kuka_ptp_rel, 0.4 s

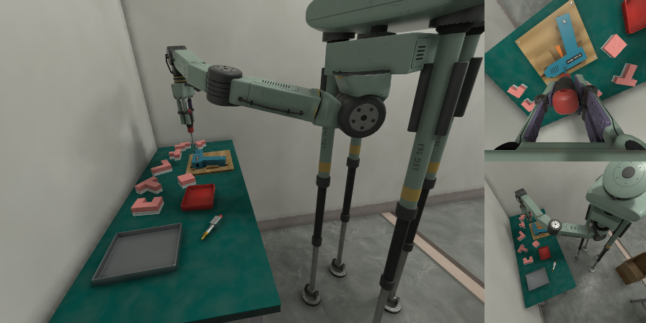R joints 44 104 81 57 83 105 140, 408 -614 215, 0 0 -100, 89 45 0, 31. Torso joints 604. Base. Camera 828 260 414, -57 -72 -41, -76 65 -7

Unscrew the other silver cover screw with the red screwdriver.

PTP_REL {A1 -0.61, A2 -0.07, A3 0.77, A4 1.30, A5 -0.39, A6 -0.94, A7 -31.58}
GRIP(22.6)
